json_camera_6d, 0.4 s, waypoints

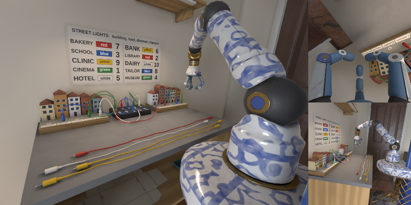R 247 -88 909, 5 92 39, -89 -14 44, 29, tips 0 -22 132, 19 11 133, -19 11 133. Base. Camera 279, 4 -97 -25
{"arm": {"position": [0.247, -0.088, 0.909], "rotation": [-0.454, 0.373, -0.809, -0.889, -0.136, 0.436], "gripper": 0.029, "thumb": [0.000, -0.022, 0.132], "index": [0.019, 0.011, 0.133], "middle": [-0.019, 0.011, 0.133]}, "base": [0.000, 0.000, 0.000]}

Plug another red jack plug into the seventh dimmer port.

{"arm": {"position": [0.279, -0.045, 0.842], "rotation": [0.029, 0.381, -0.924, -0.989, 0.147, 0.030], "gripper": 0.029, "thumb": [0.000, -0.023, 0.133], "index": [0.019, 0.011, 0.133], "middle": [-0.019, 0.011, 0.133]}, "base": [0.000, 0.000, 0.000]}
